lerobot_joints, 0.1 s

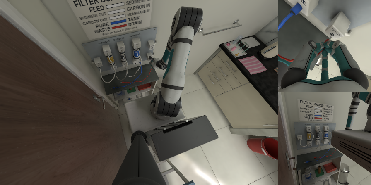R joints 29 50 121 -40 -38 116, 585 -178 187, 71 6 -71, -14 -97 -22, 7, tips 0 -10 146, 10 -3 146, 6 8 145, -7 12 146, -12 -6 146. Torso joints 893. Base. Camera -4 168 1013, 34 -11 -93, -31 -95 0
{"j1.pos": 29.1, "j2.pos": 49.7, "j3.pos": 121.2, "j4.pos": -40.2, "j5.pos": -37.9, "j6.pos": 116.4, "grip.pos": 4, "thumb_x.pos": 0.0, "thumb_y.pos": -10.0, "thumb_z.pos": 145.9, "index_x.pos": 10.4, "index_y.pos": -3.4, "index_z.pos": 145.8, "middle_x.pos": 5.7, "middle_y.pos": 8.2, "middle_z.pos": 145.1, "ring_x.pos": -7.3, "ring_y.pos": 11.6, "ring_z.pos": 145.9, "little_x.pos": -12.0, "little_y.pos": -6.2, "little_z.pos": 146.5, "t1.pos": 893.2, "forward.pos": 0.0, "left.pos": 0.0, "turn_left.pos": 0.0}

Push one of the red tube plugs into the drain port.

{"j1.pos": 29.1, "j2.pos": 50.2, "j3.pos": 119.5, "j4.pos": -43.1, "j5.pos": -37.1, "j6.pos": 118.1, "grip.pos": 0, "thumb_x.pos": 0.0, "thumb_y.pos": -6.2, "thumb_z.pos": 144.0, "index_x.pos": 4.4, "index_y.pos": -1.4, "index_z.pos": 142.8, "middle_x.pos": 3.7, "middle_y.pos": 4.1, "middle_z.pos": 143.0, "ring_x.pos": -3.7, "ring_y.pos": 4.9, "ring_z.pos": 142.2, "little_x.pos": -4.8, "little_y.pos": -1.7, "little_z.pos": 141.8, "t1.pos": 893.2, "forward.pos": 0.2, "left.pos": 0.0, "turn_left.pos": 0.0}
